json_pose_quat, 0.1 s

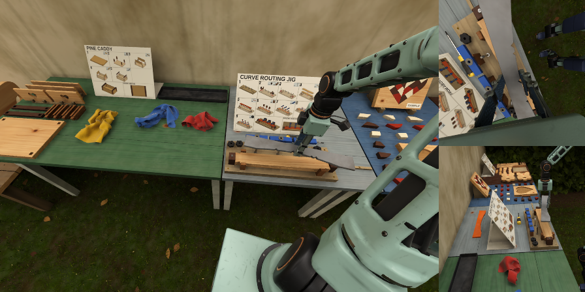R 474 -36 981, 0 0 -100, -100 0 0, 39. Base. Camera -8 155 1529, 58 16 -80, 27 -96 0
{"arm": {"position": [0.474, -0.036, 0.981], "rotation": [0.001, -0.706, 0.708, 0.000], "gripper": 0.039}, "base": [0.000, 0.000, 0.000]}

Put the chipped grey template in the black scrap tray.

{"arm": {"position": [0.474, -0.036, 0.982], "gripper": 0.020}, "base": [0.002, 0.003, 0.001]}
